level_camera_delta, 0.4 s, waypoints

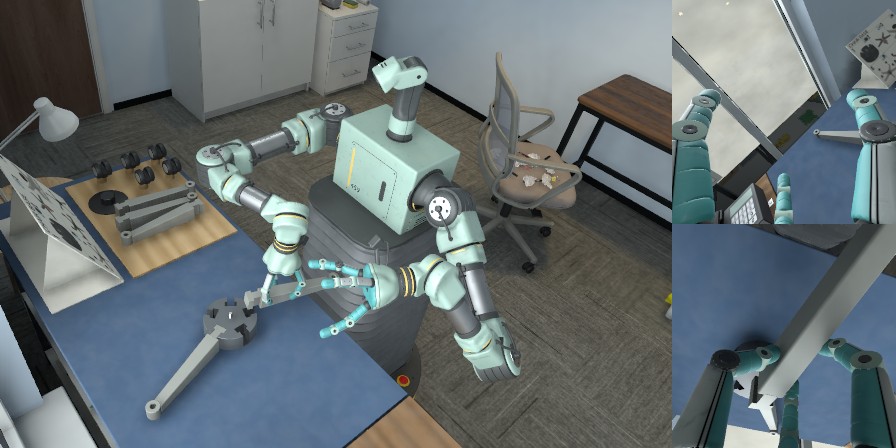R -24 1068 933, -9 100 -4, 46 1 -89, 51, tips 0 -13 144, 32 30 147, -32 31 147. L 73 806 701, -97 8 -22, -22 4 98, 142, tips 0 82 147, 71 -41 147, -71 -41 147. Base. Camera 1172, 8 66 75, 99 -12 0

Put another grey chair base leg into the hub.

R499503501496501495485t500520487i500488500m500488500 L500500500m500500500 B500500500
